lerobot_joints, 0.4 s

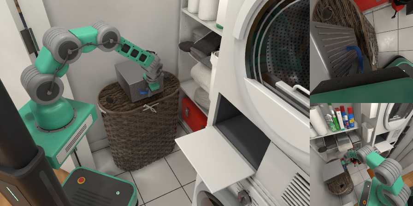R joints 31 43 39 58 -23 31 -156, 597 -186 714, 26 23 -94, -62 -70 -34, 11. Torso joints 531. Camera -444 -620 1618, 70 27 -66, 34 -94 -2
{"j1.pos": 30.9, "j2.pos": 43.5, "j3.pos": 39.0, "j4.pos": 57.9, "j5.pos": -22.6, "j6.pos": 31.2, "j7.pos": -155.8, "grip.pos": 10, "t1.pos": 531.3}

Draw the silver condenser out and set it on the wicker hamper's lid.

{"j1.pos": 33.2, "j2.pos": 45.5, "j3.pos": 38.9, "j4.pos": 56.9, "j5.pos": -27.5, "j6.pos": 29.4, "j7.pos": -155.7, "grip.pos": 0, "t1.pos": 531.7}
